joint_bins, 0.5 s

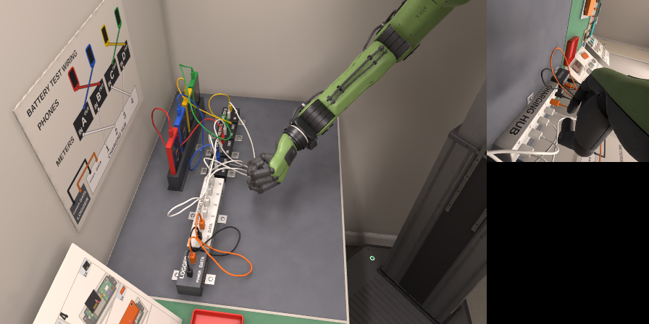R joints -26 28 98 -2 -50, 424 -346 101, 73 -55 -41, 59 81 -4, 2, tips 18 35 106, 18 60 108, 6 44 74, -10 40 66. Torso joints 876. Base. Camera 807 157 824, -41 -55 -73, -80 60 0

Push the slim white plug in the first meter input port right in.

118 146 112 155 140 6 128 128 128 128 128 128 128 128 128 128 128 128 128 128 128 128
